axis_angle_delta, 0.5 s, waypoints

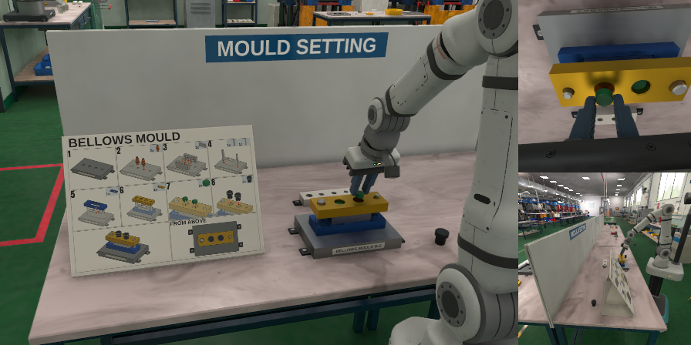R 250 -390 130, 16 -30 -94, 88 48 0, 21. Base. Camera 279 595 622, 19 -88 -43, -97 -22 2

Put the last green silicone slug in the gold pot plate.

position: 0.1 -0.1 -1.4; gripper: 1.8
base: 0.0 0.0 0.0
